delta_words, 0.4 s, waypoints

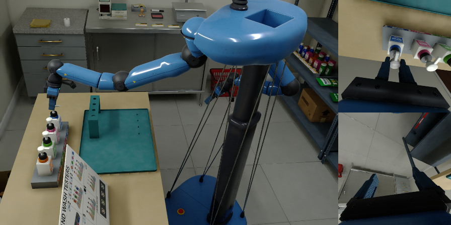R 340 1083 1693, -39 85 35, -67 0 -75, 94. L -526 969 1362, -21 98 -3, 11 0 -99, 27. Base. Camera 1160, 4 58 81, 100 -7 0

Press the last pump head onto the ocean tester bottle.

R right 0 tipnear 1 L down 11 tipaway 0 close 27 B500500500
